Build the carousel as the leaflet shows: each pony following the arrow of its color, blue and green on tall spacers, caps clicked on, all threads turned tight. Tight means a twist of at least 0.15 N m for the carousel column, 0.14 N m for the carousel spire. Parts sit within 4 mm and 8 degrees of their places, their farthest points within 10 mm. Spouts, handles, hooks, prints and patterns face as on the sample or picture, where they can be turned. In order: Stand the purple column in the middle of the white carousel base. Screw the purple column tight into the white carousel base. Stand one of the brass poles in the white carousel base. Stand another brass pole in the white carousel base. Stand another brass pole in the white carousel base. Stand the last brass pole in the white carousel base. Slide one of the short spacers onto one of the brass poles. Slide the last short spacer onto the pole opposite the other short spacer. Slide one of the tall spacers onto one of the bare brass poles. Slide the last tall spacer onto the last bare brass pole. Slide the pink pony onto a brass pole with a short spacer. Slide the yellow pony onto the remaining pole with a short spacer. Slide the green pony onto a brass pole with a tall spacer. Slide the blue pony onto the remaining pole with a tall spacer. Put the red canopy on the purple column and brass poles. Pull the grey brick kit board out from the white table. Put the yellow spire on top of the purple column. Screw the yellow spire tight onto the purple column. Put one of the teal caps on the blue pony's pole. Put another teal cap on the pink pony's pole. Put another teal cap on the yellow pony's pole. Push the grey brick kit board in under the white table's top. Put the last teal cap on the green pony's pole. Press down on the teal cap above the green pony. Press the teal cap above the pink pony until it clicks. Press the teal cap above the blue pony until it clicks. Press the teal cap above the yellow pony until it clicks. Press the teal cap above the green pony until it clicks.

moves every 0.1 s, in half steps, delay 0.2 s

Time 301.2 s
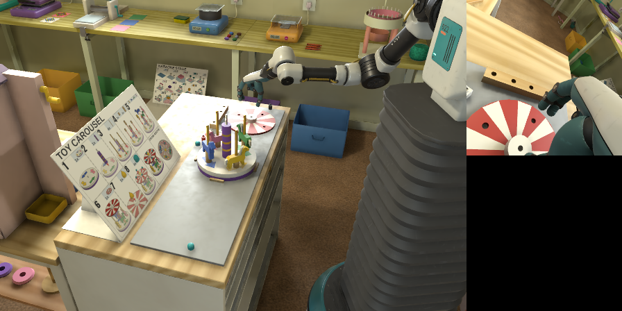C536 R514693601492600500413493550057t515510625i524583626m507583626r490540566l479539560e620652580

R506532501501470490500
R504536499500480493500
R502536499
R501524497
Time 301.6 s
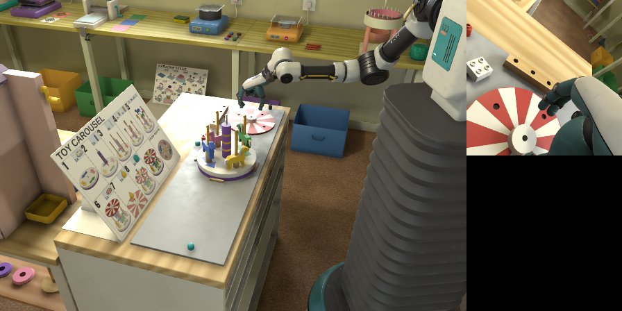C536 R516700602500600500405500530057t515510625i524583626m507583626r490540566l479539560e619650581

R502506499500500500500
hold
hold
R501512497
